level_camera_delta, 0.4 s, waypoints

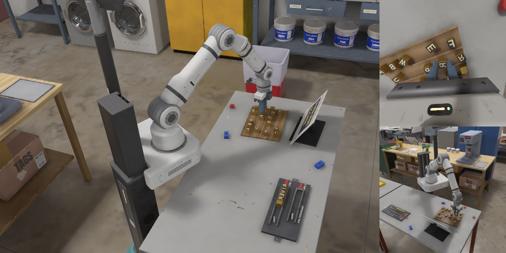R 282 1201 1661, 0 100 0, 60 0 80, 21. Base. Camera 1244, -5 61 79, 100 9 0

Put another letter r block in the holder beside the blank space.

R498441446500513500490 B500500500
